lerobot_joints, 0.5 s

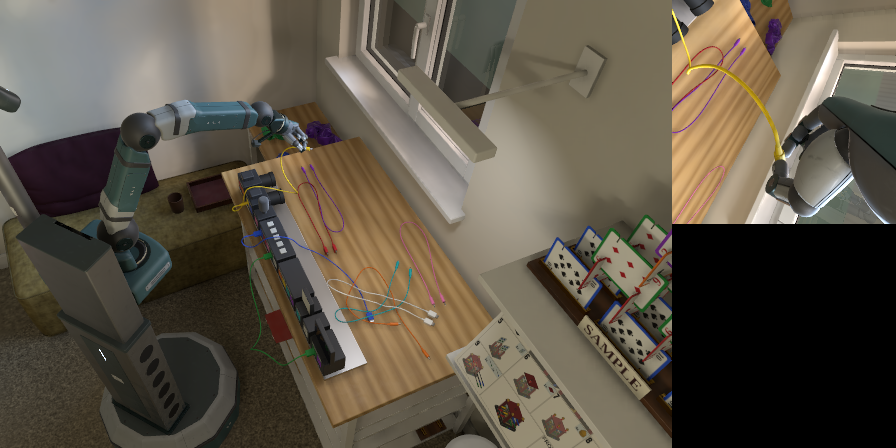R joints 29 19 90 26 -70, 607 -331 1197, 10 -70 -71, 91 36 -23, 1, tips 17 35 107, 19 56 108, 7 45 63. Torso joints 671. Base. Camera -577 -974 2351, 61 27 -75, 44 -90 4
{"j1.pos": 28.8, "j2.pos": 18.8, "j3.pos": 90.5, "j4.pos": 25.5, "j5.pos": -69.8, "grip.pos": 1, "thumb_x.pos": 17.4, "thumb_y.pos": 34.6, "thumb_z.pos": 106.7, "index_x.pos": 18.6, "index_y.pos": 55.6, "index_z.pos": 107.9, "middle_x.pos": 6.6, "middle_y.pos": 44.9, "middle_z.pos": 62.8, "t1.pos": 670.9, "forward.pos": 0.0, "left.pos": 0.0, "turn_left.pos": 0.0}

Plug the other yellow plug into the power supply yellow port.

{"j1.pos": 26.3, "j2.pos": 12.0, "j3.pos": 90.4, "j4.pos": 33.4, "j5.pos": -75.0, "grip.pos": 0, "thumb_x.pos": 19.7, "thumb_y.pos": 48.9, "thumb_z.pos": 98.3, "index_x.pos": 21.4, "index_y.pos": 42.0, "index_z.pos": 99.4, "middle_x.pos": 6.6, "middle_y.pos": 44.9, "middle_z.pos": 62.7, "t1.pos": 670.9, "forward.pos": 0.0, "left.pos": 0.0, "turn_left.pos": 0.0}
